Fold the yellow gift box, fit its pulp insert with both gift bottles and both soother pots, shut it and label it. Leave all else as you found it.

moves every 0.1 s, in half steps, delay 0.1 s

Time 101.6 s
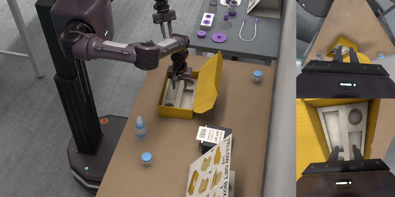C548 R518843575500600501402500521044e482741520 L506818640514588454594502533024e446742726

R475420449499508502504e475452446
R470438428500510500500e464464429
R462454416500512500506e455472424
R457466409502514501500e448480423
R457478406500516503503e442488423
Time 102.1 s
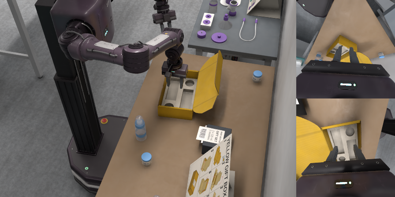C548 R510825558500600500405500530050e474728503 L506818640514588454594502533024e447742726

R457488406499516502500e437494426
R455492405500514500500e430500431
R457496404500514500500e425504434
R457498404499516502504e424506441
R457500404499516502500e423506451
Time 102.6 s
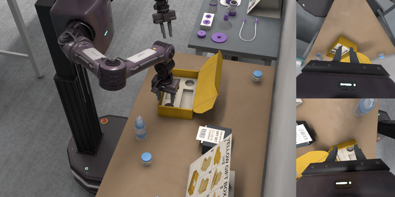C548 R499823532500600500410500544057e454727483 L506818640514588454594502533024e446741726

R455500405500514500503
R455502405500514500500
R457506406500516500500
R458514405499516502500
R458522408497514500505
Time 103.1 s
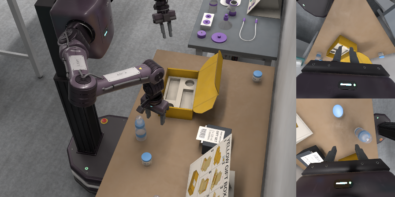C548 R487824506500600501417499556060e430731470 L506818640514588454594502533024e446742726

R460534412498514499500e431522488
R463544417500514500500
R468554430500510500500
R474564448497508500500
R484568470e500522500 Le504498498
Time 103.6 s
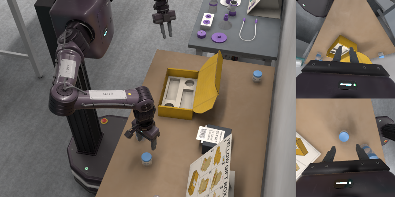C548 R477836484500600501425499566065e412738467 L506818640514588454594502533024e447742726

R494562489500502500500
R497538500
R500510503
hold
hold
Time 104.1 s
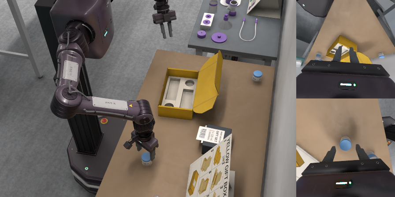C548 R476847481499600500426499567065e414741467 L506818640514588454594502533024e447741726

hold
hold
R500498503
hold
hold
hold
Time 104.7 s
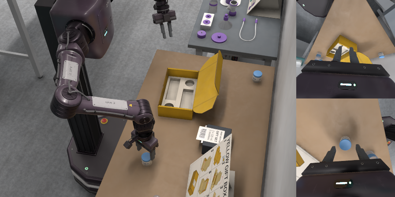C548 R477847481499600500426499567065e414741467 L506818640514588454594502533024e447741726

R497518500
R497536500498500499500
R499540502
R499536502e513516503
R500522500
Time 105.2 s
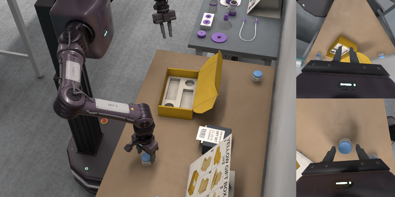C548 R477854482500600500425500567065e417743467 L506818640514588454594502533024e447741726

R497506500
R499498502500500497500
hold
R497498500
R498498499500500500472
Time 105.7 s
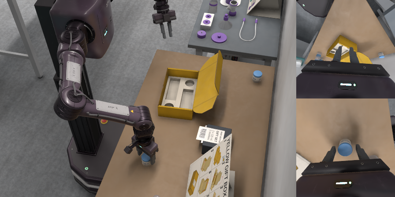C548 R476856482501600500426501567065e417744467 L506818640514588454594502533024e447741726

hold
hold
R499498502
hold
hold
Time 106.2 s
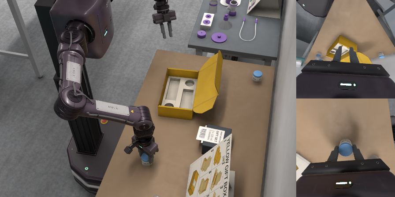C548 R477856481500600500426501567044e417744467 L506818640514588454594502533024e447741726

hold
R499498502500500500492
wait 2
R499454502
R501410508
R511404530501502498500
R524422555500502497500
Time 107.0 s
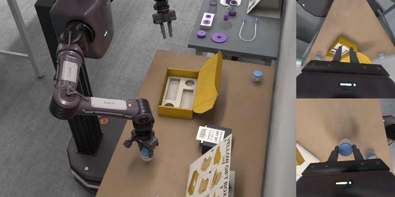C548 R477844483501600500426501567044e412743467 L506818640514588454594502533024e447741726

R535446576498504496500
R541466589498506496500e563488507
R545478595500504494500e576488511
R543484596500504494500e582488516
R542488598501506493500e588494524
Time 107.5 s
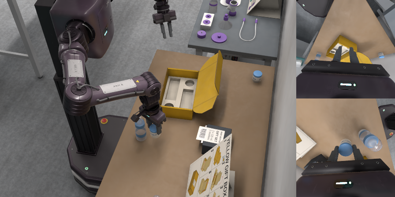C548 R488833505505600499429505570044e424740468 L506818640514588454594502533024e447741726

R543492596501504493500e588494530
R543496596500504494500
R543496596500506494500
R543498596501506493500
R545498595501504493500e585500561
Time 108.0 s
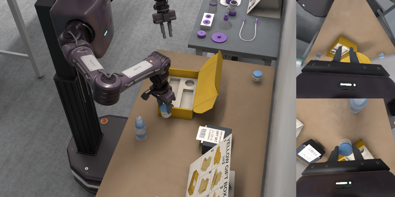C548 R501831532511599498433509573044e449739477 L506818640514588454594502533024e447741726

R543498596500504494500
R543498596501504493500
R542498595501504493500
R543498594500506494500e565502586
R545498595500506494500e560486595
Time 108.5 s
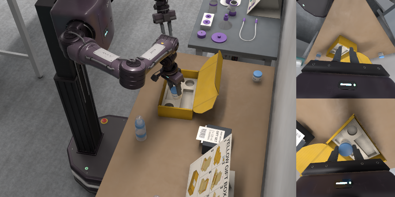C548 R513831559516599497437513576044e470740496 L506818640514588454594502533024e446742726

R543498594499504492500e552486599
R543498594499504492500e540494597
R543496594501504493500
R543496594501504493500
R538498587501506493500
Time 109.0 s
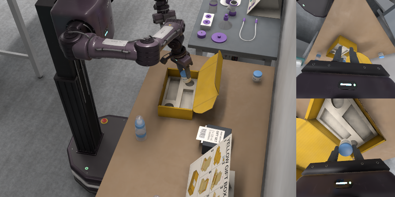C548 R526831586522598495441517579044e483738523 L506818641514588454594502533024e446742726

R522498554
hold
hold
hold
hold
